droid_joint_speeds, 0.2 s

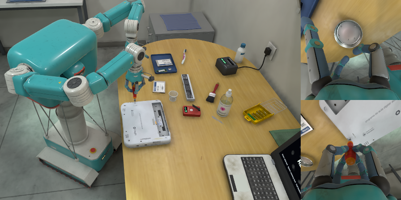R joints 106 22 -65 74 97 -101 -149, 478 16 878, -3 -1 -100, -73 -69 2, 17, tips 0 -16 121, 14 0 122, 0 14 122, -16 0 122. L joints 88 91 -63 142 -72 87 17, 312 288 838, 0 0 -100, 58 -82 0, 17, tips 0 15 111, 93 0 111, 0 -15 112, -96 0 108. Torso joints 251. Base. Camera 921 -764 1674, -30 65 -69, 90 44 3

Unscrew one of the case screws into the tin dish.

[0.01, 0.00, 0.01, 0.00, 0.01, -0.01, 0.00, 0.99, 0.000, 0.000, 0.000, 0.000, 0.000, 0.000, 0.000, 0.005, 0.003, 0.000, 0.000, 0.000, 0.00, 0.00, 0.00, 0.00, 0.00, 0.00, 0.00, 0.87, 0.000, 0.000, 0.000, 0.000, 0.000, 0.000, 0.000, 0.000, 0.000, 0.000, 0.000, 0.000, 0.000, 0.000, 0.000, 0.00]
